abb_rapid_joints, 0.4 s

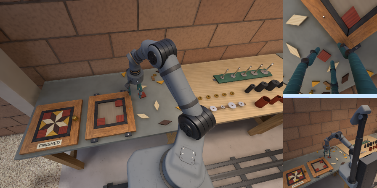R joints 34 -59 47 86 -13 54 8, 577 96 58, -1 1 -100, -4 100 1, 73. Torso joints 781. Base. Head -10 52. Camera 14 155 768, 61 -11 -79, -17 -99 0
MoveAbsJ [33.8,-58.7,47.1,86.2,-13.4,54.4,7.6], vmax, fine, tool0;
g_MoveTo 73.1;
Set_torso [781.0];
Set_base [0.0,0.0,0.0];
Set_head [-9.9,52.0];

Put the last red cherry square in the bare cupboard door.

MoveAbsJ [38.4,-57.7,49.8,83.1,-13.7,55.1,7.4], vmax, fine, tool0;
Set_base [0.0,-0.1,0.0];
Set_head [-10.0,51.9];
